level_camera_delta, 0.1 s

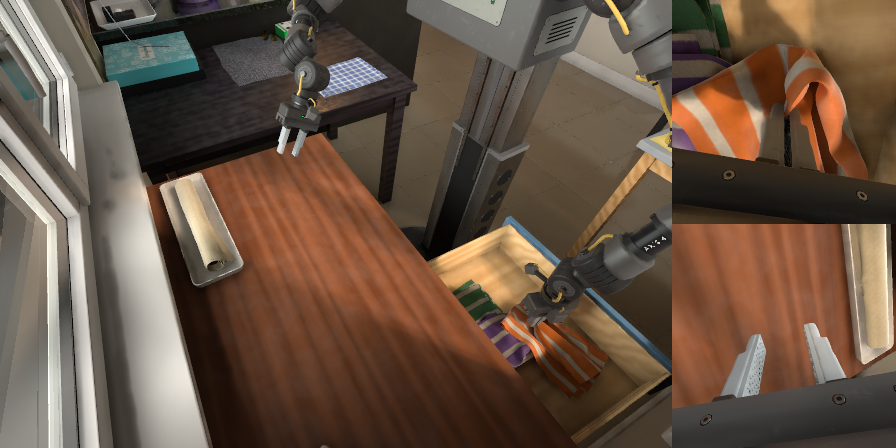R -141 665 850, -36 85 -39, -76 -51 -41, 39. L 514 922 451, 0 100 0, 99 0 15, 3. Camera 1606, -1 76 65, 100 1 0

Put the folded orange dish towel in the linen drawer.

R500500500 L501498500500500500497
